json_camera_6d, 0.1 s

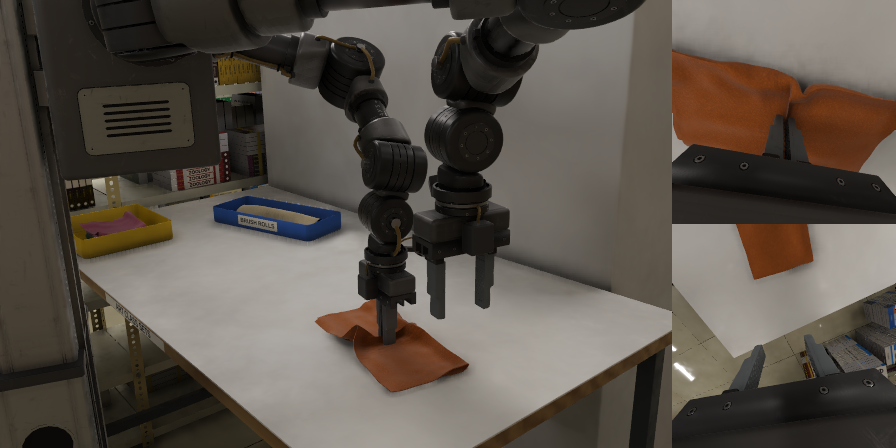R 156 98 830, 4 96 29, 91 -15 37, 55. L 85 185 1102, 3 96 29, 42 25 -87, 5. Base. Camera 514, -4 -96 -29
{"right": {"position": [0.156, 0.098, 0.830], "rotation": [-0.403, -0.250, 0.881, 0.914, -0.154, 0.375], "gripper": 0.055}, "left": {"position": [0.085, 0.185, 1.102], "rotation": [0.907, -0.153, 0.393, 0.421, 0.251, -0.872], "gripper": 0.005}, "base": [0.000, 0.000, 0.000]}

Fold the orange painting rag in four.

{"right": {"position": [0.157, 0.099, 0.830], "rotation": [-0.403, -0.249, 0.881, 0.914, -0.152, 0.376], "gripper": 0.055}, "left": {"position": [0.085, 0.185, 1.103], "rotation": [0.906, -0.153, 0.394, 0.421, 0.253, -0.871], "gripper": 0.007}, "base": [0.000, 0.000, 0.000]}
